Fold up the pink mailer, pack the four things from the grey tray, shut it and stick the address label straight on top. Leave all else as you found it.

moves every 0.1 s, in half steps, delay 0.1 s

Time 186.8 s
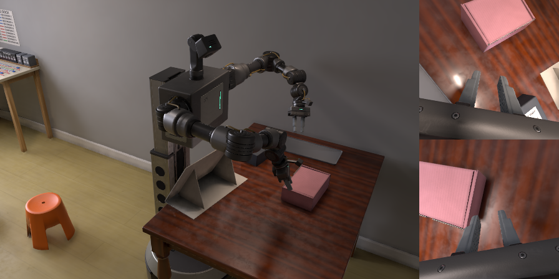C529 R595753599540591510488515402030e531670547 L622738702497581442403483481030e591672792

R513498510496464498500 L451494588484478517500
R513500510496464500500e506492507 L430510570483478519500
R513500510496464498500e507486509 L413522553485480522500e392526553
R511500509497464497500e504490506 L408528540485482520500
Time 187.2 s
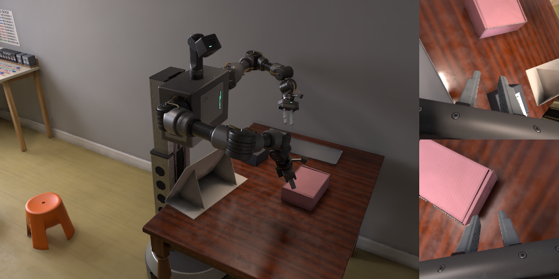C529 R598753601537591517516512402030e532669548 L610738720498573432411468468030e568676808

R512500507498464495500e500500500 L406532534483484519500
R514498508498466495500e502504501 L403532536483484519500
R513498510499466493500e503502503 L400532537485484522500e389510521
R513498510497464492500 L402532537485484522500e384510513
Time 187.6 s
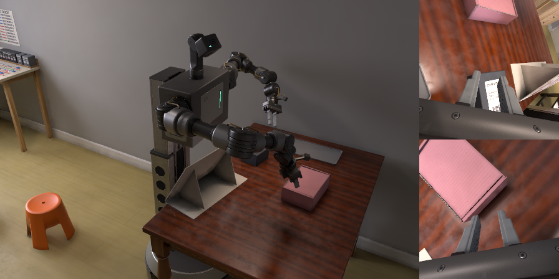C529 R601753603534591524538510408030e532668549 L592744727497565424420453463030e545681817

R513498510497464492500 L404534538485482520500e385508506
R513498510499464493500 L406532534485482520500e396500500
R512500507499464493500 L403532536485484520500e400500495
R512500507499466493500 L413528533486486518500
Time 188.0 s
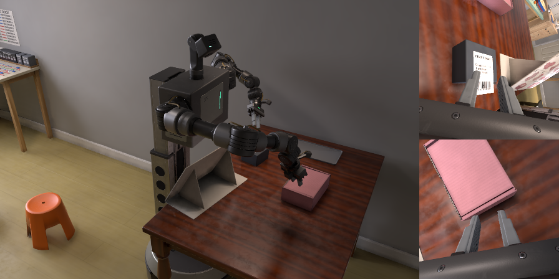C529 R604753605531589532565505424030e534668550 L568752737499554416435436459030e520682819

R513500510499466493500 L444518520491490511500
R513498510499466493500 L480506507
R508502506500478496500
R504502502
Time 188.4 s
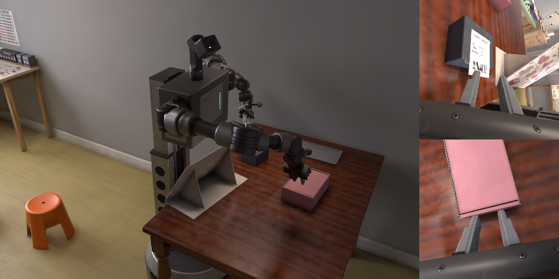C529 R606753607527588539582500443030e536668553 L558755740501550413442429459030e507682817

hold
R498498499 L498500499
hold
hold
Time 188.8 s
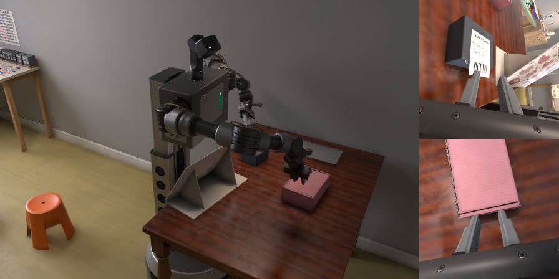C529 R607753607527588539583500444030e536668553 L558755740500550413442429459030e508682817

L502500501
L502500501
hold
L500500500
hold
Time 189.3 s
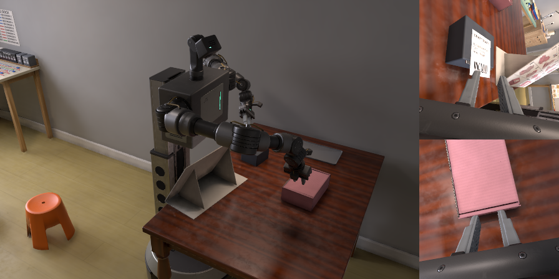C529 R607753607527588539583500444030e536668553 L559755740500550413442429459030e508682818

hold
Le508488501
Le527466507
Le539452510
Le543452505
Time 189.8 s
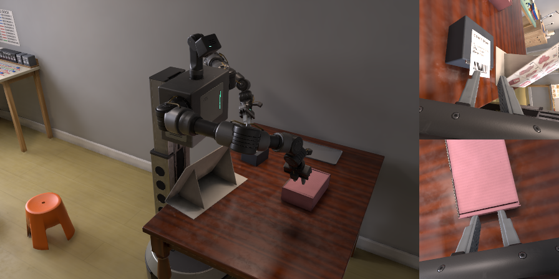C529 R607753607527588539583500444030e536667553 L559755740500550413442429459030e511678818

Le549452503
Le551454502
Le549458501
Le554466496
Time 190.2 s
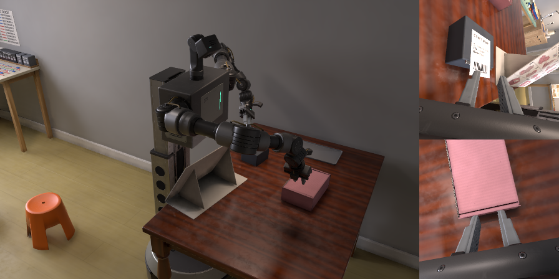C529 R607753607527588539583500443030e536667553 L559755740500550413442429459030e521668819

Le554468494
Le551474493
Le551478491
Le551476491
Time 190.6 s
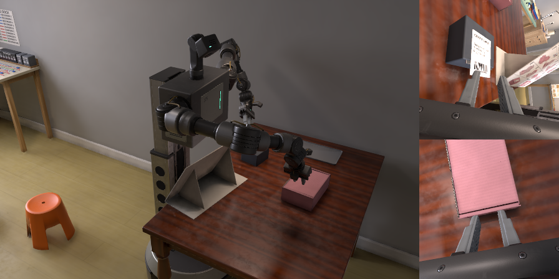C529 R607753607527588539583500444030e536667553 L559755740500550413442429459030e533661818

Le550478490
Le550484488
Le548488488
L500500500e547490487
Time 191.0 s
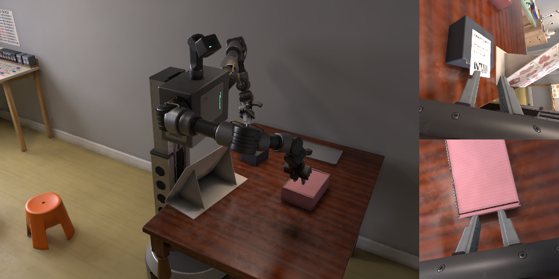C529 R607753607527588539583500444030e536667553 L559755740500550413442429459030e544656815

Le545492486
Le542492487
Le540496486
Le540496486
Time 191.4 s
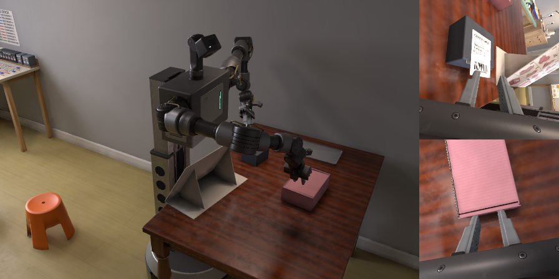C529 R607753607527588539583500444030e536667553 L559755740500550413443429459030e553654812

Le536500487
Le533498488
Le534502486
Le531502487
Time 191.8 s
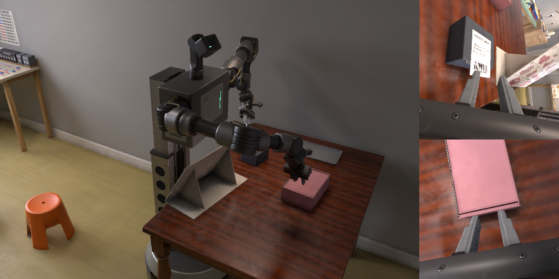C529 R607753607527588539583500443030e536667553 L559755740500550413443429459030e561654809

Le529502488
Le530506486
Le530506486
Le527506487
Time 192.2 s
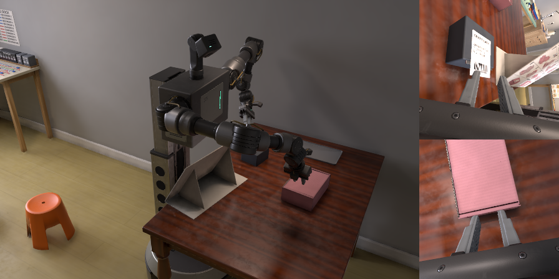C529 R607753607527588539583500444030e536667553 L559755740500550413442429459030e568655806

Le524504488
Le528508485
Le528508485
Le525508487
